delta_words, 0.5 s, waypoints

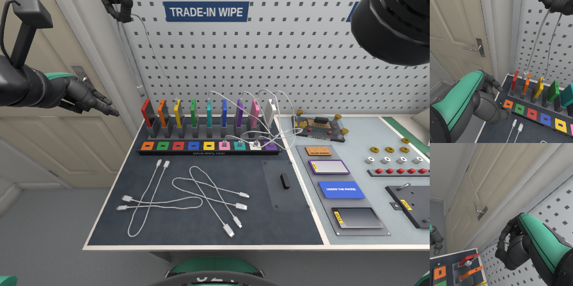R -215 76 437, -24 95 19, -73 -30 61, 0, tips 17 38 107, 19 51 108, 7 45 63, -10 43 56, -22 42 51. L -258 225 323, 43 84 34, 64 -1 -77, 26, tips 15 -19 124, 15 -75 125, 6 -44 74, -10 -40 66, -21 -39 59. Base. Head 0 43. Camera 490, 0 74 67, 100 0 0

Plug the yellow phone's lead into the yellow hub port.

R right 1 away 1 open 1t501507496i501494496m500500501r500500500l500500500 L left 26 up 12 near 3 tipaway 2 cw 6 tipright 1t501499500i500501500m500500500r500500500l500500500 B500500500
